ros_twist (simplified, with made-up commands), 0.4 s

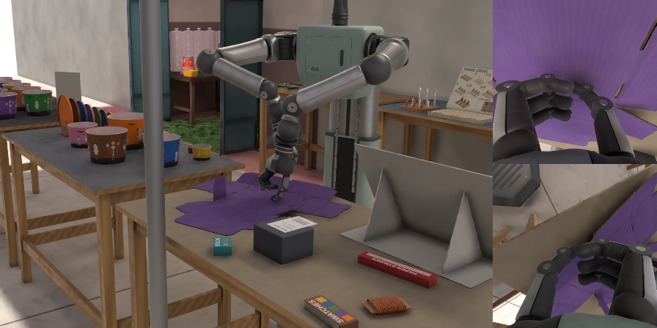R 386 -15 53, 23 33 -92, 52 76 40, 0, tips 0 1 145, 23 11 108, 0 12 108, -23 11 108. L 589 71 19, 15 -12 -98, 0 99 -12, 0, tips 0 -1 144, 23 -11 108, 0 -11 108, -23 -11 108. Base. Camera 2153 1114 625, -78 -58 -25, -60 80 1

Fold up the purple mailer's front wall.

right_twist: {linear: {x: 0.017, y: 0.006, z: -0.078}, angular: {x: 0.00, y: 0.00, z: 0.05}}
right_gripper: {position: 0.000}
right_thumb: {thumb_x: 0.000, thumb_y: 0.000, thumb_z: 0.000}
right_index: {index_x: 0.000, index_y: 0.000, index_z: 0.000}
right_middle: {middle_x: 0.000, middle_y: 0.000, middle_z: 0.000}
right_ring: {ring_x: 0.000, ring_y: 0.000, ring_z: 0.000}
left_twist: {linear: {x: 0.000, y: 0.000, z: 0.000}, angular: {x: 0.00, y: 0.00, z: 0.00}}
left_gripper: {position: 0.013}
left_thumb: {thumb_x: 0.000, thumb_y: 0.000, thumb_z: 0.000}
left_index: {index_x: 0.000, index_y: 0.000, index_z: 0.000}
left_middle: {middle_x: 0.000, middle_y: 0.000, middle_z: 0.000}
left_ring: {ring_x: 0.000, ring_y: 0.000, ring_z: 0.000}
cmd_vel: {linear: {x: 0.000, y: 0.000}, angular: {z: 0.000}}
